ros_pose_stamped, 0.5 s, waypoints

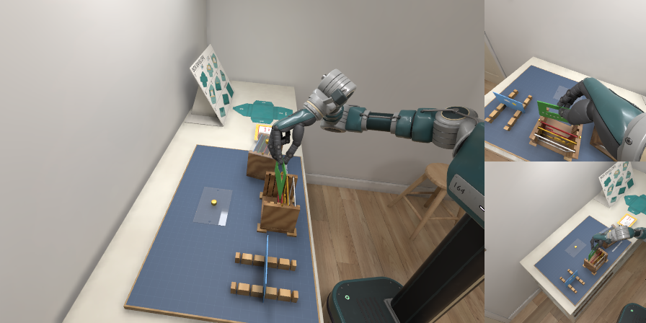R 566 -129 235, 13 40 -91, 97 -24 3, 0, tips 15 40 124, 25 52 126, 7 54 125, -10 42 56, -22 42 51. Base. Camera 772 401 642, -14 -78 -61, -99 13 6
pose: {position: {x: 0.5665, y: -0.1291, z: 0.2349}, orientation: {x: -0.765, y: -0.607, z: -0.180, w: 0.120}}
gripper: {position: 0.0000}
thumb: {thumb_x: 0.0149, thumb_y: 0.0404, thumb_z: 0.1241}
index: {index_x: 0.0245, index_y: 0.0518, index_z: 0.1257}
middle: {middle_x: 0.0067, middle_y: 0.0538, middle_z: 0.1248}
ring: {ring_x: -0.0103, ring_y: 0.0421, ring_z: 0.0559}
little: {little_x: -0.0219, little_y: 0.0418, little_z: 0.0509}
base: {forward: 0.0000, left: 0.0000, turn_left: 0.000}

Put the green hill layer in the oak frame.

pose: {position: {x: 0.5665, y: -0.1379, z: 0.2302}, orientation: {x: -0.766, y: -0.605, z: -0.181, w: 0.118}}
thumb: {thumb_x: 0.0169, thumb_y: 0.0534, thumb_z: 0.1191}
index: {index_x: 0.0221, index_y: 0.0455, index_z: 0.1230}
middle: {middle_x: 0.0061, middle_y: 0.0497, middle_z: 0.1225}
ring: {ring_x: -0.0103, ring_y: 0.0431, ring_z: 0.0559}
little: {little_x: -0.0215, little_y: 0.0417, little_z: 0.0508}
base: {forward: 0.0002, left: 0.0000, turn_left: 0.000}
